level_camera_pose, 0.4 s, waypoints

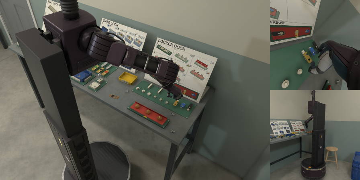R 243 942 932, -1 100 0, 98 1 -20, 17, tips 14 19 91, 14 60 91, 5 37 63, -8 34 55, -18 33 50. Base. Camera 1803, 0 68 73, 100 0 0
R561736483499600500598501480017t500500500i500500500m500500500r500500500l500500500 B500500500

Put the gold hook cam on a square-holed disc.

R565742484500600500585501448017m499500500r499500500l500500501
